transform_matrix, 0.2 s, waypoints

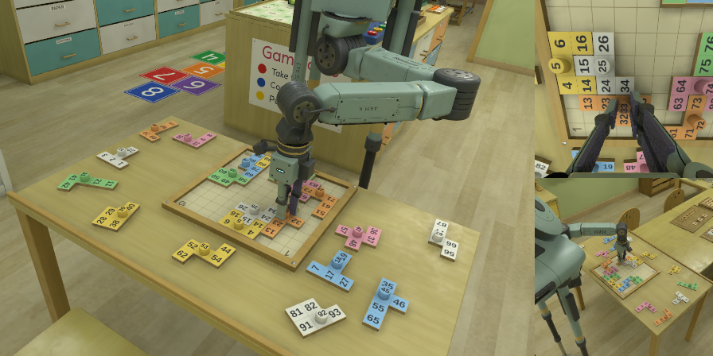R 682 10 35, 0 0 -100, -98 19 0, 19. Base. Camera 1390 178 603, -79 -24 -56, -34 94 8
matrix: -0.192 -0.981 0.000 0.682 -0.981 0.192 0.001 0.010 -0.001 0.000 -1.000 0.035; gripper: 0.019
base: 0.000 0.000 0.000

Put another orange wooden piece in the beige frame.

matrix: -0.192 -0.981 0.000 0.683 -0.981 0.192 0.000 0.009 0.000 0.000 -1.000 0.034; gripper: 0.040
